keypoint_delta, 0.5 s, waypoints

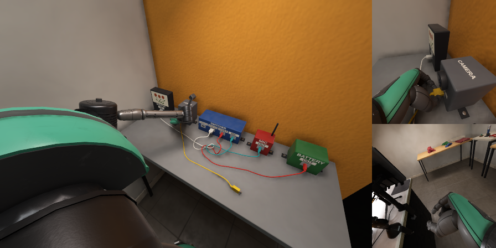R 696 313 66, 62 63 47, 50 15 -86, 10, tips 15 29 124, 15 65 125, 7 44 74, -10 40 66, -21 39 60. L -40 506 649, 28 83 49, 88 -1 -47, 6, tips 17 -33 123, 16 -64 125, 7 -45 63, -10 -43 56, -22 -42 51. Base. Head 43 38. Camera 553, -2 64 77, 100 3 0

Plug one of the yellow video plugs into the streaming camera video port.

R501500500497500503501502496t500500500i500499500m500500500r500500500l500500500 L492483486505499499497499503t501500500i501499500m500500500r500500500l500500500 B500500500
